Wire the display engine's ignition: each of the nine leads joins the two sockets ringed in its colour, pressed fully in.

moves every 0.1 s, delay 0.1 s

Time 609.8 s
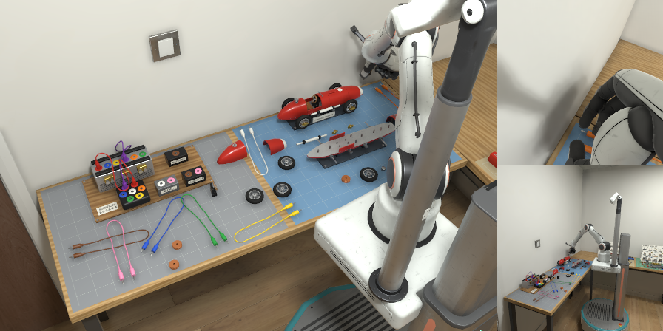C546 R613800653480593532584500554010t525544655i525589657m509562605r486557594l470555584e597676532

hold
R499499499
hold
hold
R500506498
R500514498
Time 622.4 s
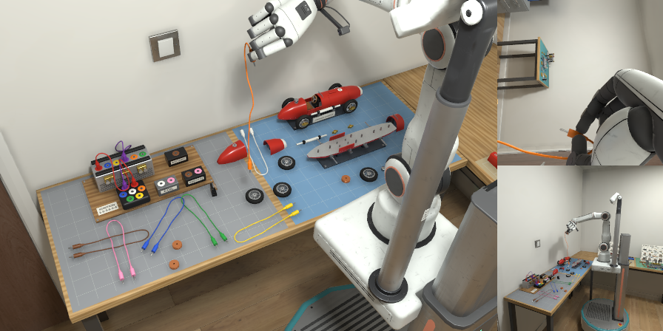C546 R499688522419558498480470407000t524552654i526577656m509564589r486561580l469559572e594639463

R499500499500499501500t501505497i500497499m500500499r499501499l500501499
R490500491504491497500
R477499481509481493500
R468502475512476490500i501495498m500500501l501499500
R467505474512476490500t501506497i501493497
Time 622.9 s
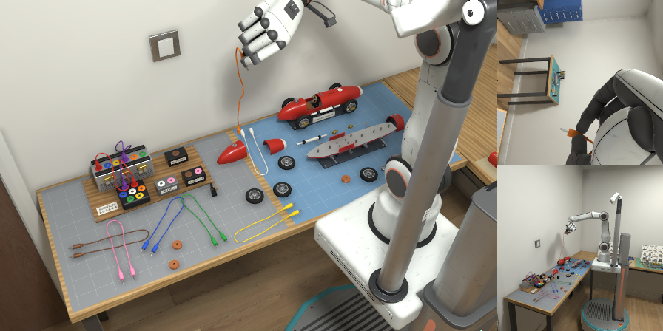C546 R491689515426566487501482402000t525552654i526578657m509564588r485561579l469560572e589640470

R467510474512476490500t501507497
R468516475512477490500t501508496i502492496
R472525478512479489500t501509496i502491495
R478532482511481487500t501510496
R485537489510483486500
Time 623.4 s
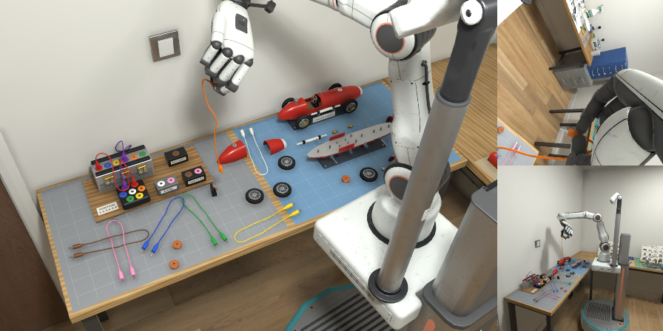C546 R476702502451585478540499408000t525552654i527578657m509564589r485561579l469559572e570645480

R491541495510485485500
R490543500511486485500
R487540503512487487500
R485535505506492493500
R487527507496499501500
